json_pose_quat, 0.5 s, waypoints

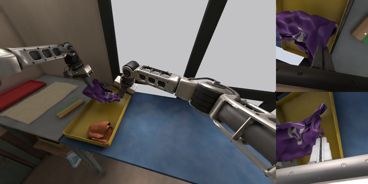R 552 97 102, 23 33 -92, -22 -90 -38, 2. L 600 284 143, 5 -24 -97, 23 95 -22, 2. Base. Head 0 39. Camera 126 0 478, 78 0 -63, 0 -100 0
{"right": {"position": [0.552, 0.097, 0.102], "rotation": [0.183, -0.969, 0.133, -0.094], "gripper": 0.002}, "left": {"position": [0.600, 0.284, 0.143], "rotation": [0.036, 0.111, 0.986, -0.116], "gripper": 0.002}, "base": [0.000, 0.000, 0.000], "head": [0.001, 0.682]}

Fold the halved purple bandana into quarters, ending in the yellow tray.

{"right": {"position": [0.568, 0.144, 0.050], "rotation": [0.211, -0.963, 0.134, -0.098], "gripper": 0.004}, "left": {"position": [0.607, 0.302, 0.127], "rotation": [0.042, 0.114, 0.990, -0.079], "gripper": 0.005}, "head": [0.000, 0.681]}
